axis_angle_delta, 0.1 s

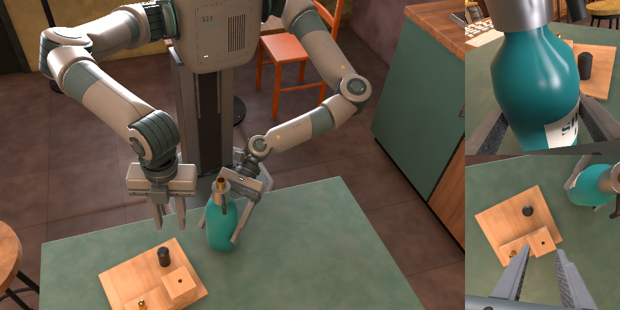R 727 -368 259, 0 1 -100, 42 91 1, 39. L 666 -236 68, 57 -70 -43, -78 -63 0, 87. Camera 1260 -450 998, -65 28 -71, 39 92 1

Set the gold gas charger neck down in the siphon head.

right position: 2.8 -5.6 -2.9; rotation: -0.03 -0.04 1.00 12.5
left position: 0.0 0.0 0.0; rotation: -0.61 -0.76 -0.24 0.1; gripper: 7.8
